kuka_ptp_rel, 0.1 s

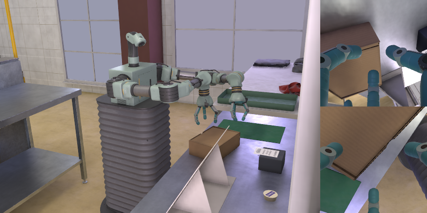R joints 94 10 -89 93 -128 111 47, 495 20 156, 9 0 -100, -100 0 -9, 93, tips 0 -55 146, 48 27 147, -47 27 146. L joints 80 30 -68 75 -123 95 26, 645 132 151, 21 -38 -90, 96 25 12, 39, tips 0 28 147, 24 -14 146, -24 -14 146. Torso joints 333. Base. Camera 1199 -1646 846, -49 81 -32, 86 51 -3

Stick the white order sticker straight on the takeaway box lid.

R: PTP_REL {A1 0.65, A2 0.19, A3 -1.09, A4 -0.51, A5 -0.77, A6 -1.03, A7 -2.47}
R: GRIP(69.7)
R: SET_thumb({thumb_x 0.0, thumb_y 3.0, thumb_z 0.0})
R: SET_index({index_x -2.0, index_y -1.5, index_z 0.0})
R: SET_middle({middle_x 2.0, middle_y -1.0, middle_z 0.0})
L: PTP_REL {A1 0.02, A2 0.08, A3 -0.11, A4 -0.05, A5 0.96, A6 -0.14, A7 -3.00}
L: GRIP(16.6)
L: SET_thumb({thumb_x 0.0, thumb_y -2.6, thumb_z 0.0})
L: SET_index({index_x -2.3, index_y 1.6, index_z 0.0})
L: SET_middle({middle_x 2.3, middle_y 1.2, middle_z 0.1})
